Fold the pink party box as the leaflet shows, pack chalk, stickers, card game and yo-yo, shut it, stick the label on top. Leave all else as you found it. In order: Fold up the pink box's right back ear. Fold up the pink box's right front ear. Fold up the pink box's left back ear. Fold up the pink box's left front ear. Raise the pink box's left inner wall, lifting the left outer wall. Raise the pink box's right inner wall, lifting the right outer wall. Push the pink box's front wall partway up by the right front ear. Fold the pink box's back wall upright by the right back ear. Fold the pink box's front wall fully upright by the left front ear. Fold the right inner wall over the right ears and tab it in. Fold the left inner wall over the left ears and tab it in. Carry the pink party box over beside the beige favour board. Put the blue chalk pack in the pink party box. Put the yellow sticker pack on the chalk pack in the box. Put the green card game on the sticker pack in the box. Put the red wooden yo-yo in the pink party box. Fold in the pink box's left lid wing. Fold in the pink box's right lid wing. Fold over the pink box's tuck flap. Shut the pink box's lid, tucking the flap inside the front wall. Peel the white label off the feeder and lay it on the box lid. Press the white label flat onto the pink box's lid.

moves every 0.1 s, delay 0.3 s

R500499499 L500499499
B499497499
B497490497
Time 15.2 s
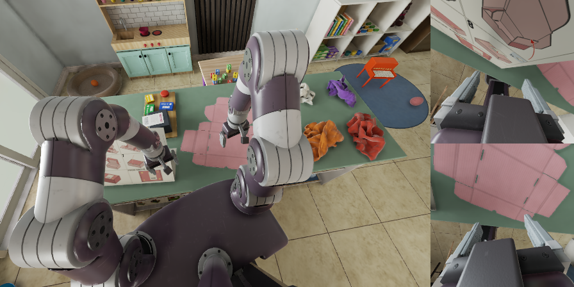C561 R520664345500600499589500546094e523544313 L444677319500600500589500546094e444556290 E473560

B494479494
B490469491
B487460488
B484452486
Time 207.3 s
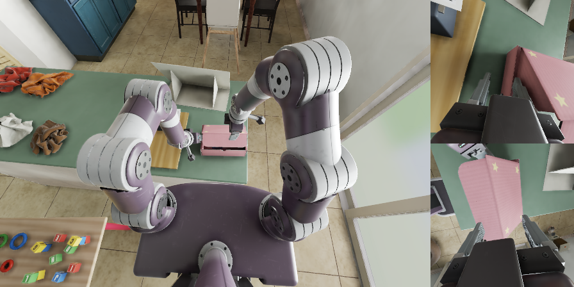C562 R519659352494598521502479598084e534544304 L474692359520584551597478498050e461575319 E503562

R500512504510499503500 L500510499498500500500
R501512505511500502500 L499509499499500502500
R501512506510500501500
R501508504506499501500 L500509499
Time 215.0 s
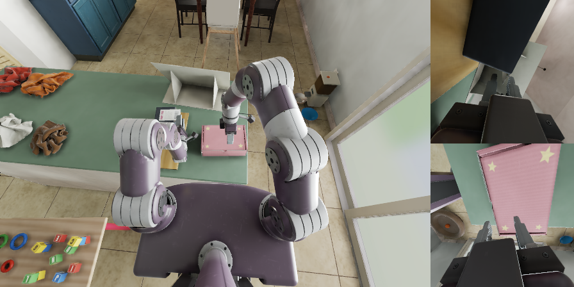C562 R518679350505599484498516599049e528565321 L450689391490501600479402499024e456621321 E503562

hold
L501499499500500500488
hold
hold
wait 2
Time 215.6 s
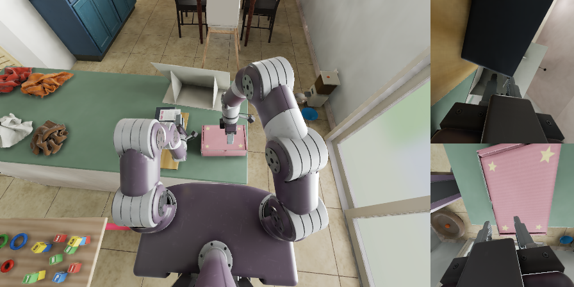C562 R518679351505599484498516599049e527565321 L450690392490502600479402499024e455621321 E503562

hold
L500499499500500500488
hold
R500500501 L501506499
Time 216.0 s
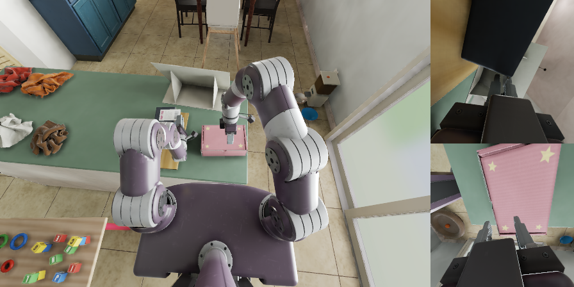C562 R518679351505599484498516599049e527565321 L450690392490502600479402500012e455621321 E503562

L500503499498500497500
L500496499498500494500
L498486499498500492500
L496475499499500492500
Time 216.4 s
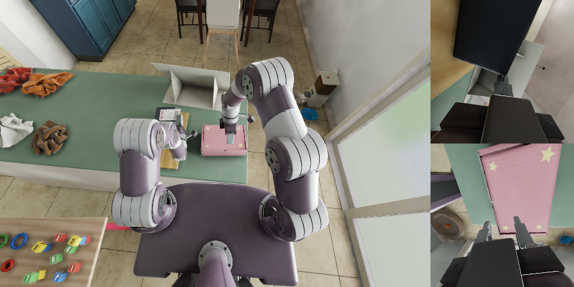C562 R518679351505599484498516599049e527565322 L449687393490500599480402498000e455621322 E503562

L493467498500500493500
L491465498501500493500
L493477499
hold
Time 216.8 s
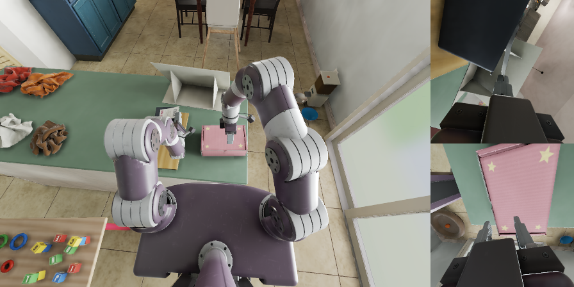C562 R518679351505599484498516599049e527565321 L448680392490503599471404500000e454613321 E503562

L500498500
hold
R500499501500500501500 L503497498499502500500
R495496511499501507500 L512491491493510498500
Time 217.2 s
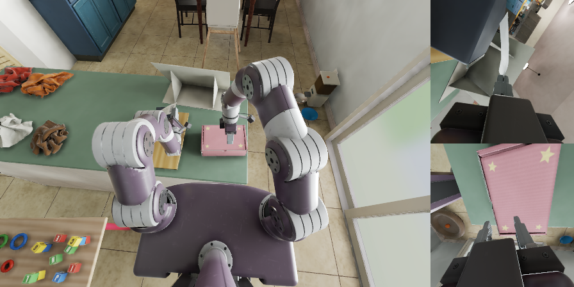C562 R518679351505599484498516599049e527565321 L446673392490503600466406499000e452604320 E503562

R490493522499502515495 L523486483487519497500
R489493526502502523500 L532490476486524499500
R490494527506502529495 L538497472489527501500
R495495526510503532500 L542500469494530501500
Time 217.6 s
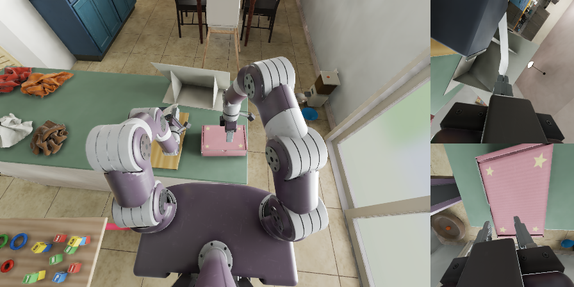C562 R517678354498599483498517599049e529566322 L449671389500510600464407509000e451600318 E503562

R500495524512504531490 L545500467498532499500
R502495515509503520500 L546500467502532496500
R502497505 L545501468504531495500
L543502469501531499500
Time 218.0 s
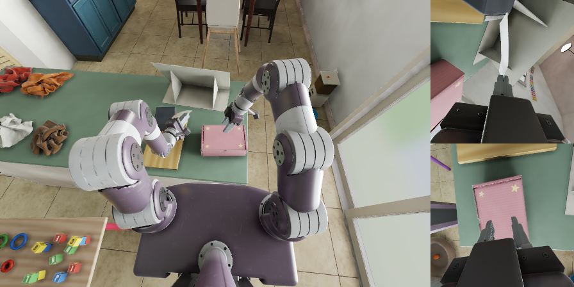C562 R513676366458590493497506600030e539569326 L466669378539522589473410534000e446588314 E503562

L541502471496531503500
L542503472496532503500
L542504474497531500500
L539506477499530496500
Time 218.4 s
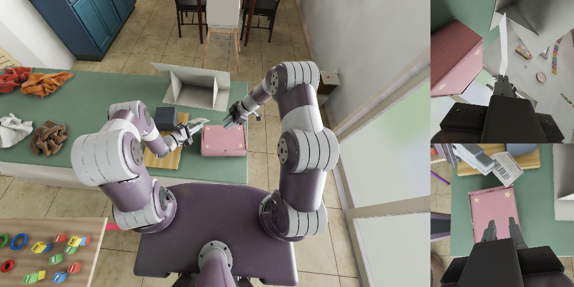C562 R513675368447585499498501600030e545571327 L485670365574519564487410542000e443591316 E503562

Re500501502 L536508479501528494500e514527515
L531512482501524495500
L526514486500520498500
L516509491500512500500
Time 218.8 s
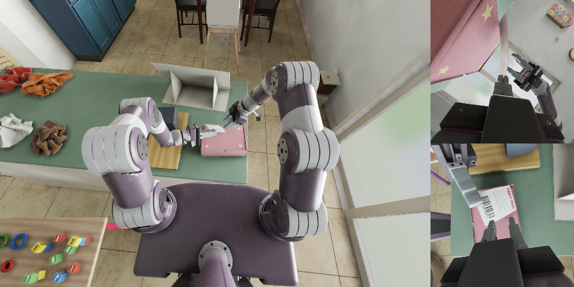C562 R513675368447585499498501600030e545570327 L502672355595519525505411546000e447593321 E503562

L505503496
L500500498500501500500
hold
hold
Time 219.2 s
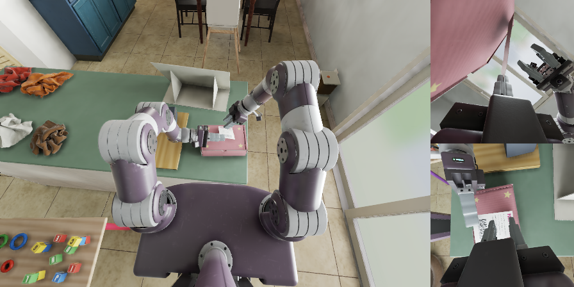C562 R513675368447585499498501600030e545570327 L511676350599516502513411543000e453602326 E503562

R500503503 L504497500497497499500
R500507506500500500492 L507496500492495497500
R500510505 L507498501486495496500
R500513503501500500491 L505502502480496496500
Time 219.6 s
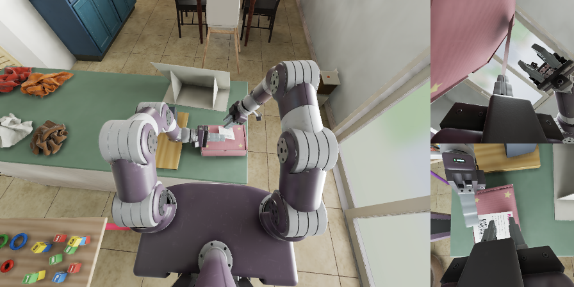C562 R513675368447585499498501600030e545570327 L511676350599515502513411544000e453603326 E503562

R500516501 L503505503478496497500
R500518500 L501507503479497499500
R500517499 L500507502483498500500
R500517498 L500506502487498500500
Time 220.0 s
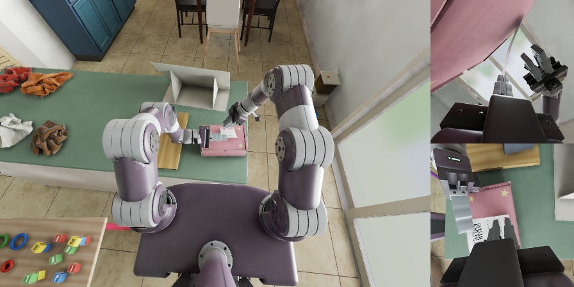C562 R513680371447585499498500600013e545575330 L513676351599511505505424565000e455604327 E503562

R500514499 L500503501492498500500
R500512499
R501508499
R501506499
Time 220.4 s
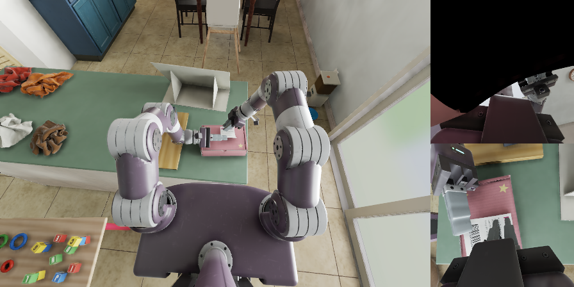C562 R513688370447585499498500600013e545581332 L513680353599512506502441581000e455607329 E503562

hold
hold
hold
R500505499
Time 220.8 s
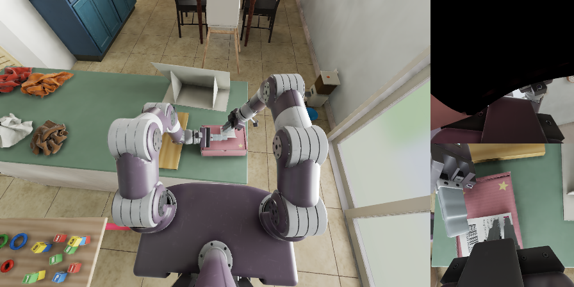C562 R513691371447585499498500600012e545584333 L513679353599512506502442581000e455607330 E503562

L500500499500500501516
L499500499
R500505499 L496499499
R500505499 L491498499
L485497499
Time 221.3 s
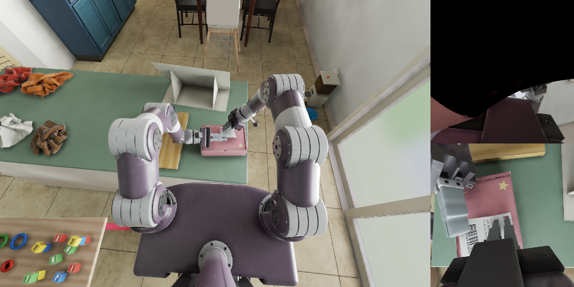C562 R513691371447585499498500600012e545584334 L513680353599512506502442581016e455607330 E503562

L478495499
L472492498
L463486497e473489493
L455480497
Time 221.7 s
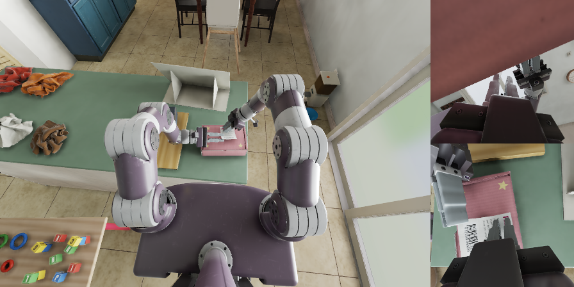C562 R513691371447585499498500600012e545584334 L508679353599512506502442581016e452606330 E503562

L453473497
L456469497500501500507
L465472498
L475479499500500500521
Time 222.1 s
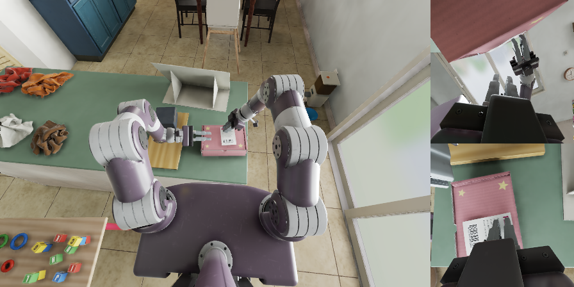C562 R513691371447585499498500600012e545585334 L491672352599512506502442581016e441602327 E503562

L487488499
L496495500500501500500
hold
hold
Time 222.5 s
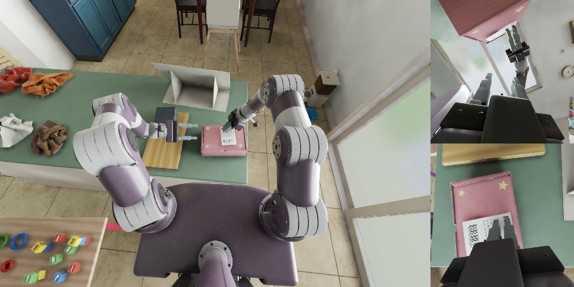C562 R514691371447585499498500600012e545585334 L478662351599512507502442581044e431592324 E503562

hold
hold
R500497497
R500489493
R500488484
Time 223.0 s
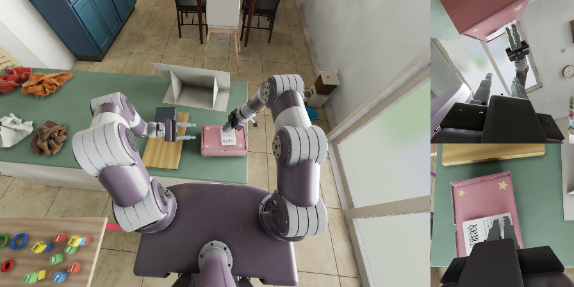C562 R514691371447585499498500600012e545585334 L477662351599512506502442581044e430591323 E503562

R501494475
R501503479
R501510489
R501511496
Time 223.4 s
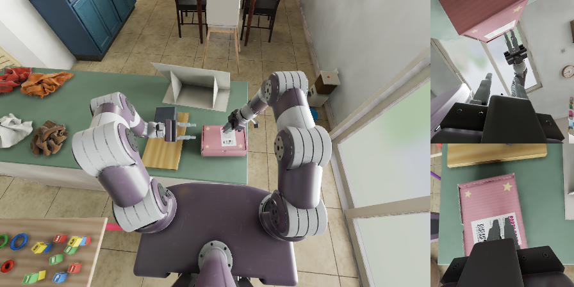C562 R513688366447585499498500600013e545580331 L477662351599512505502442582044e430591322 E503562

R500508499
R500504499
R500503499
R500496497
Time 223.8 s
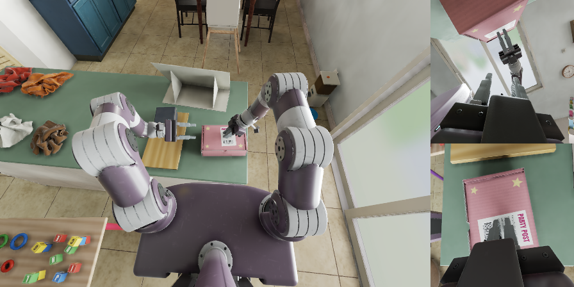C562 R513692362447585499498500600012e545581331 L477662351599512506502442582044e430591323 E503562

R501489493
R501488483
R501493473
R501503478
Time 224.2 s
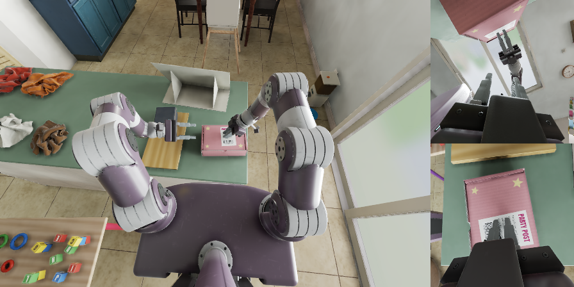C562 R513691361447585499498500600013e545580330 L477662351599512506502442582044e430591322 E503562

R501511489
R501512496
R500508499
R500504499
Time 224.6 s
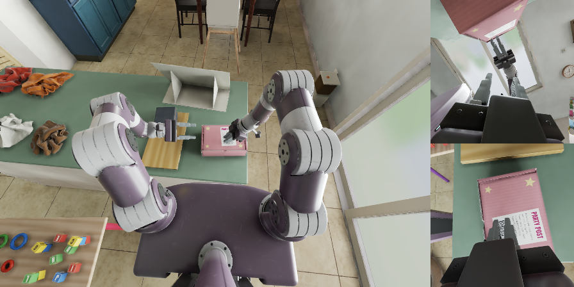C562 R514690354447585499498500600013e545576327 L477661351599512506502442581044e430591323 E503562

hold
hold
hold
R500496500
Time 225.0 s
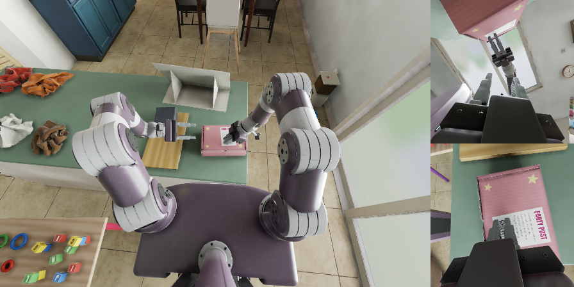C562 R514692354447585499498500600013e545579328 L477662351599512506502442581044e430591323 E503562

R500488502
R500481508
R500480511500500500509
R500487507
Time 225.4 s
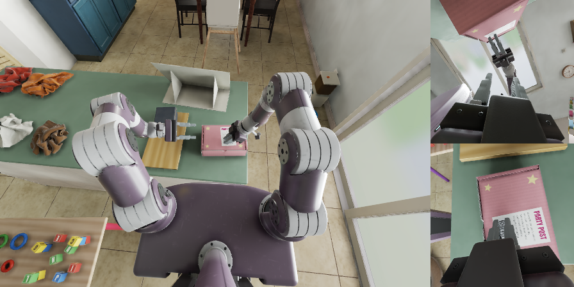C562 R514691353447585499498500600013e545578328 L477662351599512506502442582044e430591323 E503562

hold
R501499500
R501499500500500500508
hold
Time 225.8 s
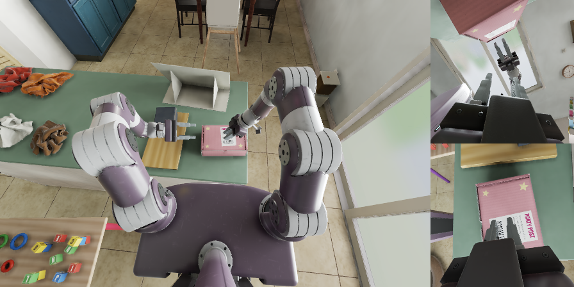C562 R513685357447585499498500600022e545573326 L477662351599512506502442581044e430591323 E503562

hold
hold
R519489491497506498500
R537479482494512495511 L501499499500500500508
R545474479493513494500
